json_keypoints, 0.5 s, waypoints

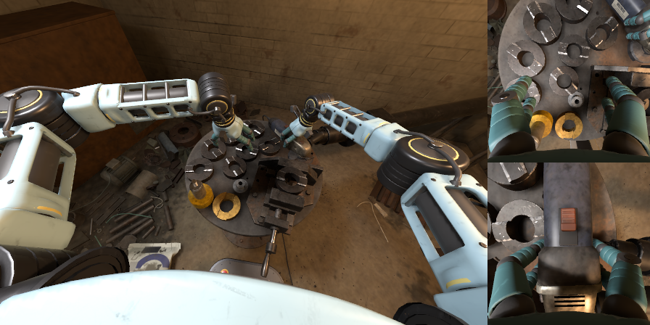R 664 -123 809, 21 17 -96, 56 -83 -2, 55, tips 19 -36 130, 19 35 131, -19 41 131, -19 -41 131. L 506 102 930, 31 -8 -95, -9 -99 6, 107, tips 19 62 132, 19 -62 132, -19 -61 131, -19 62 131. Base. Head 9 54. Camera 131 11 1338, 58 9 -81, 15 -99 0
{"right": {"points": [639.0, -143.3, 924.7, 643.4, -92.1, 810.0, 685.0, -154.4, 808.3], "thumb": [18.8, -35.6, 130.3], "index": [18.6, 35.5, 130.9], "middle": [-18.6, 41.1, 131.2], "ring": [-18.6, -41.4, 131.2]}, "left": {"points": [468.7, 111.8, 1043.3, 499.8, 38.8, 933.2, 511.4, 165.0, 925.9], "thumb": [18.8, 61.5, 131.5], "index": [18.6, -61.6, 131.5], "middle": [-18.6, -61.3, 131.4], "ring": [-18.6, 61.7, 131.0]}, "base": [0.0, 0.0, 0.000], "head": [0.150, 0.941]}

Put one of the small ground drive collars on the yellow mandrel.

{"right": {"points": [637.2, -143.8, 911.9, 646.9, -99.0, 797.0, 680.2, -148.9, 796.0], "thumb": [18.4, -9.5, 123.4], "index": [19.6, -5.7, 115.8], "middle": [-17.6, -2.9, 118.2], "ring": [-17.6, 1.5, 118.2]}, "left": {"points": [464.5, 114.4, 966.5, 494.4, 46.8, 852.4, 508.8, 173.5, 852.5], "thumb": [18.8, 62.6, 131.3], "index": [18.6, -62.0, 131.4], "middle": [-18.6, -61.6, 131.3], "ring": [-18.6, 62.1, 131.5]}, "base": [-0.1, 0.0, 0.000]}
